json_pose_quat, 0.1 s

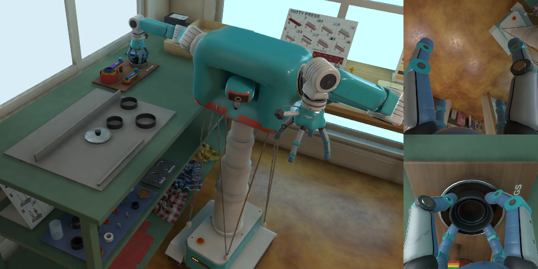R -195 -778 48, 0 -1 -100, 57 82 -1, 58, tips 0 -35 123, 36 0 123, 0 36 123, -35 0 123. L 422 370 367, 1 0 -100, 1 -100 0, 126, tips 0 73 123, 73 0 123, 0 -73 123, -73 0 123. Base. Camera 1299 575 987, -70 -42 -58, -56 83 7
{"right": {"position": [-0.195, -0.778, 0.048], "rotation": [0.001, -0.301, -0.954, 0.005], "gripper": 0.058, "thumb": [0.000, -0.035, 0.123], "index": [0.036, 0.000, 0.123], "middle": [0.000, 0.036, 0.123], "ring": [-0.035, 0.000, 0.123]}, "left": {"position": [0.422, 0.370, 0.367], "rotation": [0.001, -1.000, -0.004, -0.004], "gripper": 0.126, "thumb": [0.000, 0.073, 0.123], "index": [0.073, 0.000, 0.123], "middle": [0.000, -0.073, 0.123], "ring": [-0.073, 0.000, 0.123]}, "base": [0.000, 0.000, 0.000]}

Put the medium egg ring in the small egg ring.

{"right": {"gripper": 0.062, "thumb": [0.000, -0.038, 0.123], "index": [0.039, 0.000, 0.123], "middle": [0.000, 0.039, 0.123], "ring": [-0.038, 0.000, 0.123]}, "left": {"rotation": [0.001, -1.000, -0.004, -0.003]}}
